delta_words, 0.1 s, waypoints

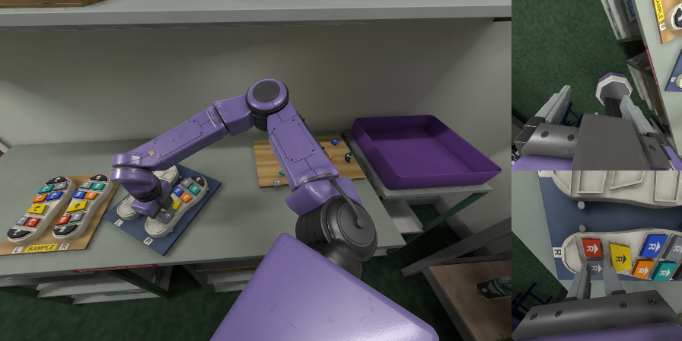R -275 519 282, 0 100 1, 27 0 96, 25. L -547 286 -92, 0 100 0, 59 0 81, 94. Base. Head -54 48. Camera 1417, 0 74 67, 100 0 0

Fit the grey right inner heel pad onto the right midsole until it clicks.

R right 1 down 1 away 1 tipaway 0 close 25 L left 3 down 1 away 3 tipaway 0 B500500500 E502499
